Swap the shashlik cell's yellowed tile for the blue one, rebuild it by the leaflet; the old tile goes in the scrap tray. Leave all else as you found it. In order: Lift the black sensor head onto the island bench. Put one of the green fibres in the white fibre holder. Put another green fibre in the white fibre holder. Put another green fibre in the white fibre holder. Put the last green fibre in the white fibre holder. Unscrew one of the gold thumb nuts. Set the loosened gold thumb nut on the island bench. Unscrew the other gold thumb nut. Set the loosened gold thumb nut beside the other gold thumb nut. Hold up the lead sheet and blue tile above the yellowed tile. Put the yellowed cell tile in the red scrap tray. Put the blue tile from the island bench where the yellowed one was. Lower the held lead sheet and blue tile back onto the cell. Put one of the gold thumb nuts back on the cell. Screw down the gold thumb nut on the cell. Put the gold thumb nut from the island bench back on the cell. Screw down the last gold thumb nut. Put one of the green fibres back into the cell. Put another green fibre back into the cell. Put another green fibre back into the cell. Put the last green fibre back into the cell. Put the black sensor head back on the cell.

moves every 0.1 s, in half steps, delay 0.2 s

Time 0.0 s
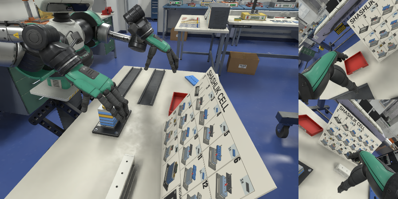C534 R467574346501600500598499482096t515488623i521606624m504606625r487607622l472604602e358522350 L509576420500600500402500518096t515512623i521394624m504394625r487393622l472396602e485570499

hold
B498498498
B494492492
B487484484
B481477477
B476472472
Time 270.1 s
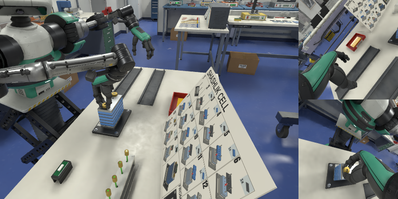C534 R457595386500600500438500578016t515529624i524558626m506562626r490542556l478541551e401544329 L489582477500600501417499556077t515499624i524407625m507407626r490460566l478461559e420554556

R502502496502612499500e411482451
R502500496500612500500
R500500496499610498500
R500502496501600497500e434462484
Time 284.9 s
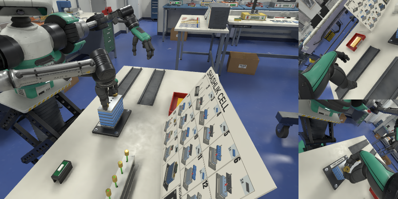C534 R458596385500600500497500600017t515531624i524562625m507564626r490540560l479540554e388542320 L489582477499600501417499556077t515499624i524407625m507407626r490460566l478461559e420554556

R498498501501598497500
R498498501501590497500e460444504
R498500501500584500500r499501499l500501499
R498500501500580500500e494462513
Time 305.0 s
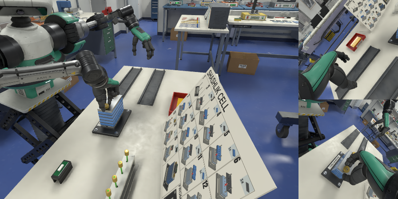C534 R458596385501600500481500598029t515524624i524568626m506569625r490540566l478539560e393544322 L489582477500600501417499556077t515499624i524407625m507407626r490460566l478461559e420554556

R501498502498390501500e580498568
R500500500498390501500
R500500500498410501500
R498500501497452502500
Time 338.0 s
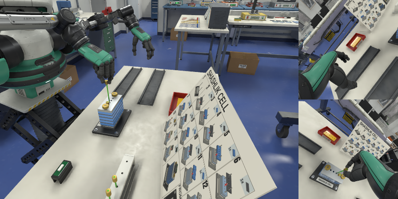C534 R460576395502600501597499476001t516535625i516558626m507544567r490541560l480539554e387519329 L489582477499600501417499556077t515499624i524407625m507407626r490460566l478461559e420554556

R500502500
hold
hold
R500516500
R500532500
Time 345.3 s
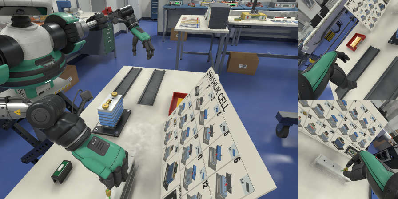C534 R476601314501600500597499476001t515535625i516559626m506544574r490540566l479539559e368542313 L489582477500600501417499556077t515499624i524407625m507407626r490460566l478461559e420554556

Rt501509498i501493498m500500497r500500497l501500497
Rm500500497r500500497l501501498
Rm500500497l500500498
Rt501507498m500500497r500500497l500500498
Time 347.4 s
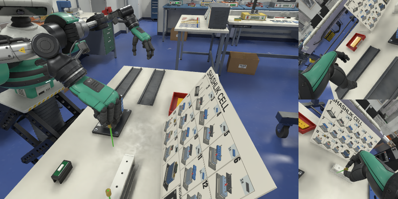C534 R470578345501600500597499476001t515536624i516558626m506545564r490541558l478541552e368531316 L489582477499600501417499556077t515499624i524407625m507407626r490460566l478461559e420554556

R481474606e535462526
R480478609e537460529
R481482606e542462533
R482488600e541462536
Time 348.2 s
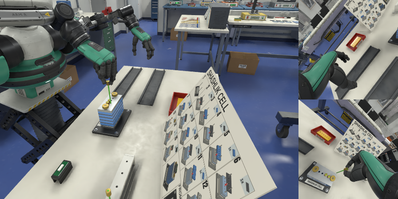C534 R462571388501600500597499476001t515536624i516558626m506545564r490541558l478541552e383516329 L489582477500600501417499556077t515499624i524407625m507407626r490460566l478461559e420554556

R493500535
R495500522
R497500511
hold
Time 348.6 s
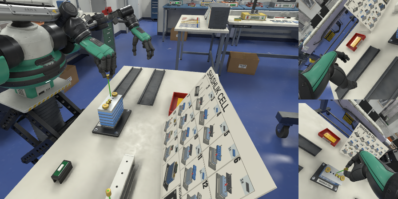C534 R461571398501600500597499476001t515536624i516558626m506545564r490541558l478541552e388514333 L489582477499600501417499556077t515499624i524407625m507407626r490460566l478461559e420554556

hold
hold
Rt500508498r500501499l501499501
hold
hold
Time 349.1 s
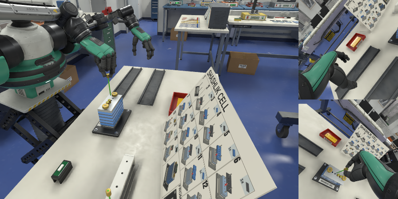C534 R461571399501600501597499476001t515536624i516558626m506545564r490542558l478541552e388514333 L489582477499600501417499556077t515499624i524407625m507407626r490460566l478461559e420554556

hold
Rt501507498
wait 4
R500512500
R498526501497500499500e504498502
R498528501
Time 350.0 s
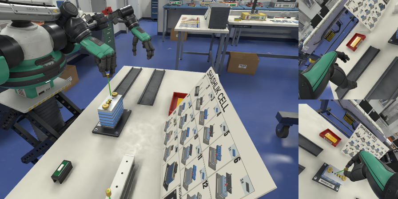C534 R461571399501600501597499476001t515536624i516558626m506545564r490542557l479540553e388514333 L489582477499600501417499556077t515499624i524407625m507407626r490460566l478461559e420554556

R498518501499500498500
R499514498
R499512498
hold
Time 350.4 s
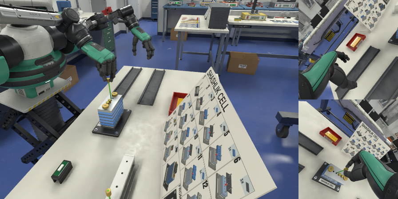C534 R460576399501600500597499476001t515536624i516559626m506545564r490542557l479540553e389514334 L490582477499600501417499556077t515499624i524407625m507407626r490460566l478461559e420554556

hold
hold
R500516500
R500534500
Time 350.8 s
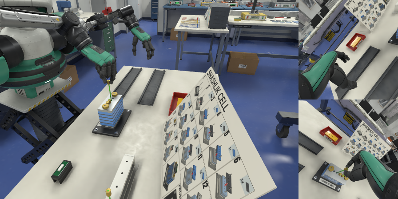C534 R460577399501600500597499476001t515536624i516559626m506545564r490542557l479540553e389515333 L489582477499600501417499556077t515499624i524407625m507407626r490460566l478461559e420554556

R500544500
R500546500
R500546500e514510503
R500546500e515508505
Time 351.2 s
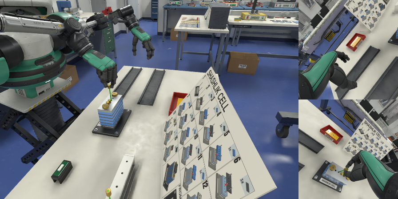C534 R461584399501600500597499476001t515536624i516559626m506545564r490542557l479540553e392517333 L489582477499600501417499556077t515499624i524407625m507407626r490460566l478461559e420554556

R498540501
R498534501
R500522500
R500512500
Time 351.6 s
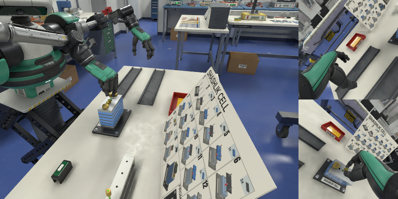C534 R461593399501600500597499476001t515536624i516559626m506545564r490542557l479540553e395520334 L489582477500600501417499556077t515499624i524407625m507407626r490460566l478461559e420554556

R500504500
hold
hold
Rt501504499i501496499
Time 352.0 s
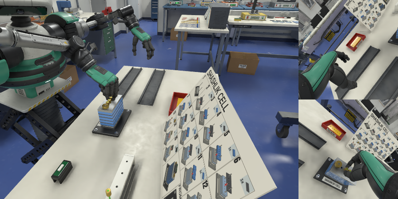C534 R461596399501600500597499476001t515536624i516559626m506545564r490542557l479540553e396520334 L489582477499600501417499556077t515499624i524407625m507407626r490460566l478461559e420554556

Rt500501500i500499500
Rt500499500i500501500
Rt500498500i500502500
Rt500498500i500502500
Rt500497500i499503500
Rt500492500i499508500m500500502r500499502l500500502
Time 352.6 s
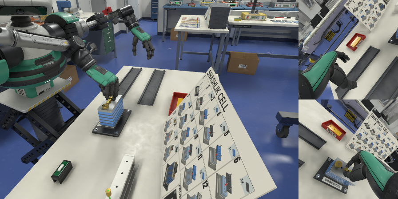C534 R461596399501600500597499476003t515534625i516560626m506545564r490542557l479540553e396520334 L489582477499600501417499556077t515499624i524407625m507407626r490460566l478461559e420554556

Ri499507500m500497504r500499504l500500503
Rm500498505l500499503
Rm500500503l500500502
Rm500500502r500500502l500500502
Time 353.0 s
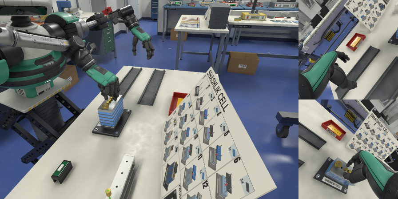C534 R461596399501600500597499476014t515527625i515568626m507543568r490541561l478540555e396520334 L489582477499600501417499556077t515499624i524407625m507407626r490460566l478461559e420554556

Rm500500502r500500502
Rr500500502l500500502
Rm500500502r500500502
R500494500m500500502r500500502l501500502
R500486500m500500502
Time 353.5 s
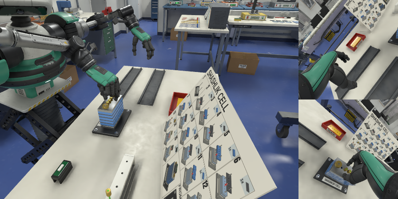C534 R461596399501600500597499476015t515526625i515569626m507543571r490541564l478540558e396520334 L489582477499600501417499556077t515499624i524407625m507407626r490460566l478461559e420554556

R500478493m500500502r500499501
R502472480r500499501l500499501
R505476455m499501502
R510488425e450512460
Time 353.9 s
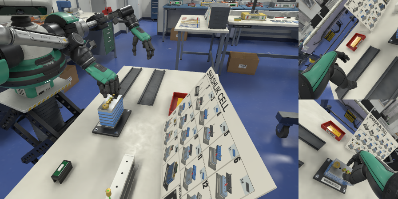C534 R461592397502600499597498476015t515526625i515569626m507543573r490540565l479539560e393520332 L490582477499600501417499556077t515499624i524407625m507407626r490460566l478461559e420554556

R513498403e438522453
R514500397e437526454
R514500397
R514498397500500500500
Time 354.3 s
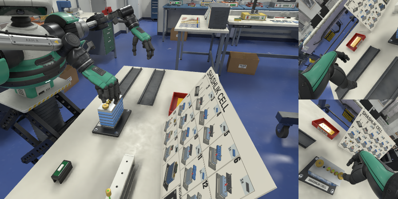C534 R463591379501600500597499476015t515526625i515569626m506543574r490540566l479539560e382524323 L489582477499600501417499556077t515499624i524407625m507407626r490460566l478461559e420554556

R513500396
R514500397
R516500396500500500500e459522483
R516500396e467518488
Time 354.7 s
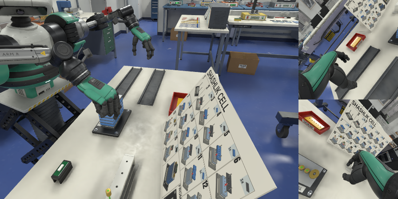C534 R467591357501600500597499476015t515526625i515569626m506543574r490540566l479539560e371531317 L489582477499600501417499556077t515499624i524407625m507407626r490460566l478461559e420554556

R516498396e472520489
R513498396e478520490
R513500398e484516493
R515498399500500500500e492514495
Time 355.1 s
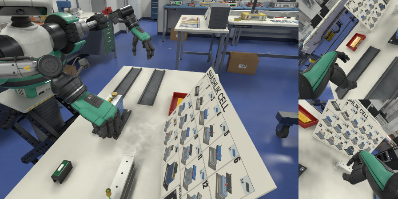C534 R470591335501600500597499476015t515526625i515569626m506543574r490540566l479539560e364535314 L489582477499600501417499556077t515499624i524407625m507407626r490460566l478461559e420554556

R514502404e498512497
R512502413e503510498
R510504425e504504500
R509512438
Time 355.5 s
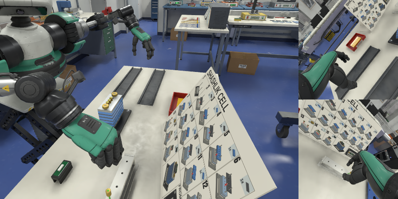C534 R473591315501600500597499477015t515526625i515569626m506543574r490540566l479539560e364537314 L490582477500600501417499556077t515499624i524407625m507407626r490460566l478461559e420554556

R506516456
R501524476
R501520490
R501514497
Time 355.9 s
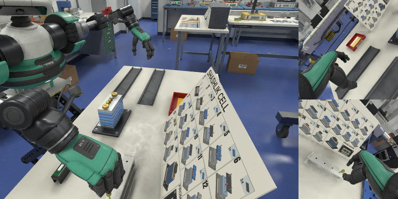C534 R474595305501600500597499476015t515526625i515569626m506543574r490540566l479539560e365539313 L489582477499600501417499556077t515499624i524407625m507407626r490460566l478461559e420554556

R500508500
hold
hold
hold
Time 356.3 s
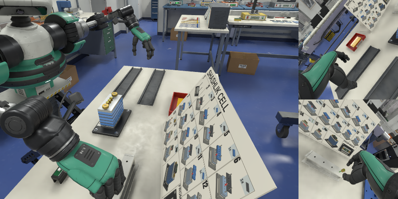C534 R474597305501600500597499476015t515526625i515569626m506543574r490540566l479539560e366540313 L489582477499600501417499556077t515499624i524407625m507407626r490460566l478461559e420554556

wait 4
R501510502t500506500i500492500
R499522503
R498524504t500506499i501492499e502516496
R498516501t500505499i501492499e498516497
R500508500t500505500i501493500
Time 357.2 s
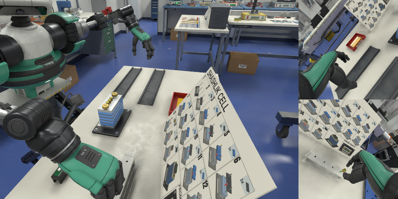C534 R474600306501600500597499476007t515531625i515562626m506544575r490540566l479539560e366541313 L489582477499600501417499556077t515499624i524407625m507407626r490460566l478461559e420554556

Rt500503500
Rt500501500i500497499m500500499l500500499
Rt501505498i501493497m500500497r500500498l501500498
Rt501506498r500500497l501500497
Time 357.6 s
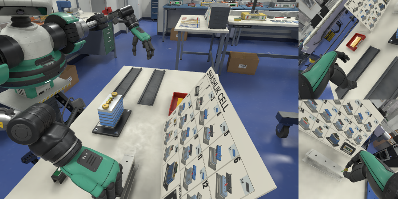C534 R474601306501600500597499476002t515533625i516557627m506544575r490540566l479539560e366542313 L489582477500600501417499556077t515499624i524407625m507407626r490460566l478461559e420554556

Rt501509497i501491497m501500497
Rt501509498m501500497r500500497l501500497
Rm500500497r500500497
Rt501508498m500500497l500500497
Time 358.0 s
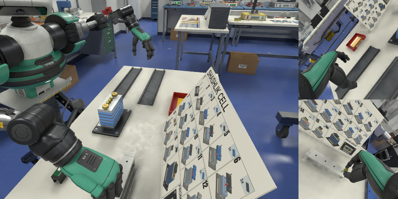C534 R474601306501600500597499476001t515534624i516556626m507544571r490540563l479539557e366542313 L489582477499600501417499556077t515499624i524407625m507407626r490460566l478461559e420554556

Rm500500497r500500497
hold
R500494500m500500497r500501498l500501499
R500486500
R500474500
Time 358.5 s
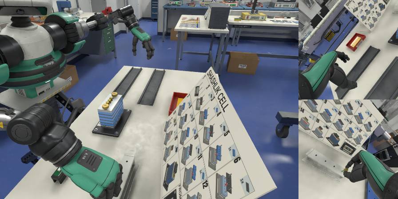C534 R474601306501600500597499476001t515534624i516556626m507544567r491540559l479539554e366542313 L489582477499600501417499556077t515499624i524407625m507407626r490460566l478461559e420554556

R498464501r499501499l500501499
R498448501
R499440503
R499446510
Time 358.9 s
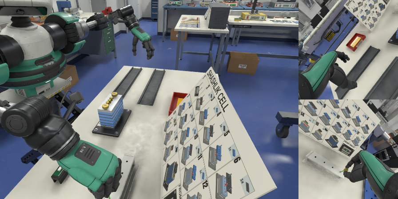C534 R474594306501600500597499476001t515534624i516556626m507544565r490541558l478540552e365541313 L489582477499600501417499556077t515499624i524407625m507407626r490460566l478461559e420554556

R498458527
R493468561
R488472592e493480504
R486476607e496478505
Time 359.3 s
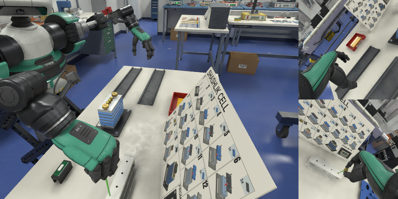C534 R473584312501600500597499476001t515534624i516556626m507544565r490541558l478541552e364538313 L490582477499600501417499556077t515499624i524407625m507407626r490460566l478461559e420554556

R485478610e501478506
R485478610e510476508
R484480608
R487474609
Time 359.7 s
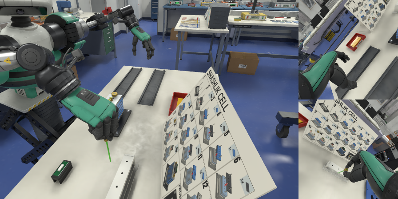C534 R470580334501600500597499476001t515534624i516556626m507544565r490541558l478541552e364534315 L489582477499600501417499556077t515499624i524407625m507407626r490460566l478461559e420554556

R487478609
R487476609e534462521
R487478609e537458526
R485478610e540456531
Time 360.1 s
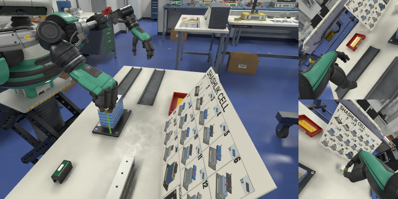C534 R467575357501600500597499476001t515534624i516556626m507544565r490541558l478541552e370528318 L489582477499600501417499556077t515499624i524407625m507407626r490460566l478461559e420554556

R484482608e545460536
R487484604e545460538
R487490602e547462542
R488496592e544468541
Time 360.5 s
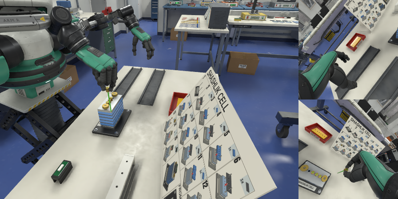C534 R464571380501600500597499477001t515534624i516556626m507544565r490541558l478541552e379519325 L489582477500600501417499556077t515499624i524407625m507407626r490460566l478461559e420554556

R490500579e539474540
R492502564e531480535
R494500551
R496498535
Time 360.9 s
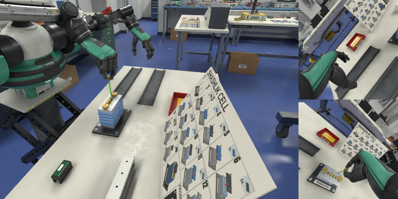C534 R462571397501600500597499477001t515534624i516556626m507544565r490541558l478541552e387513334 L489582477499600501417499556077t515499624i524407625m507407626r490460566l478461559e420554556

R496500521
R497500511
hold
hold
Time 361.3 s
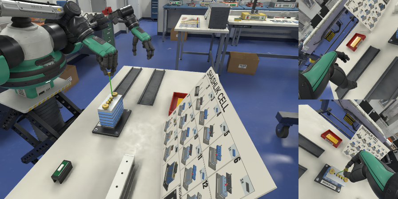C534 R461571403501600500597499477001t515534624i516556626m507544565r490541558l478541552e390511337 L489582477499600501417499556077t515499624i524407625m507407626r490460566l478461559e420554556

hold
Rr500501500l501499501
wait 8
R502514499506500501500
R502526496508500502500
R502526496507500503500
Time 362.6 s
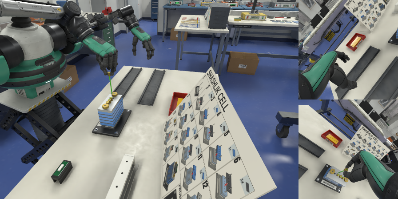C534 R462572403500600502597500477001t515534624i516556626m507544565r490542558l479540553e390512336 L489582477500600501417499556077t515499624i524407625m507407626r490460566l478461559e420554556

R502518499
R500514500
R498514501
hold
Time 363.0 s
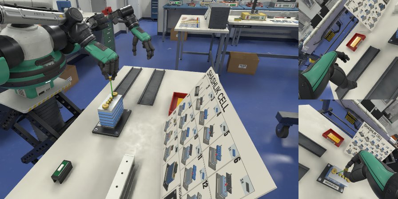C534 R462576402499600505597502477001t515534624i516556626m507544565r490542558l479540553e391514335 L490582477499600501417499556077t515499624i524407625m507407626r490460566l478461559e420554556

hold
hold
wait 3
R499498498
hold
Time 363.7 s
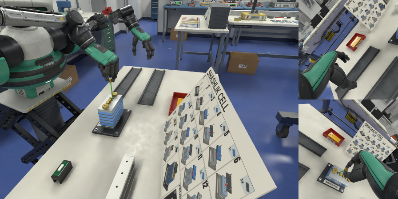C534 R462577403499600505597502477001t515534624i516556626m507544565r490542558l479540553e391515335 L489582477499600501417499556077t515499624i524407625m507407626r490460566l478461559e420554556

hold
hold
R500516500
R500534500e508504502
R500544500e511506503
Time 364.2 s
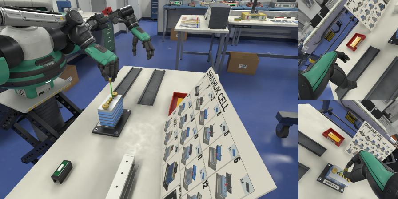C534 R462577402499600505597502477001t515534624i516556626m507544565r490542558l479540553e391515335 L489582477499600501417499556077t515499624i524407625m507407626r490460566l478461559e420554556

R500546500e513510502
R498548501e514512501
R498546501
R500540500
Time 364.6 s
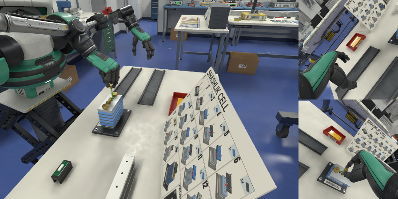C534 R462587402499600505597502477001t515534624i516556626m507544565r490542558l479540553e394517335 L489582477499600501417499556077t515499624i524407625m507407626r490460566l478461559e420554556

R500534500
R500522500
R500512500
R500504500
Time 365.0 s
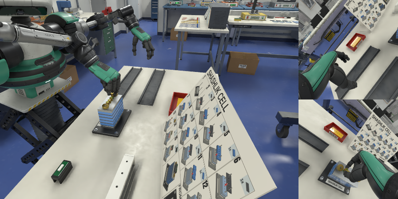C534 R462595402499600505597502477001t515534624i516556626m507544565r490542558l479540553e397520335 L489582477499600501417499556077t515499624i524407625m507407626r490460566l478461559e420554556

hold
hold
Rt501504499i501496499
Rt500501500i500499500
Rt500499500i500501500
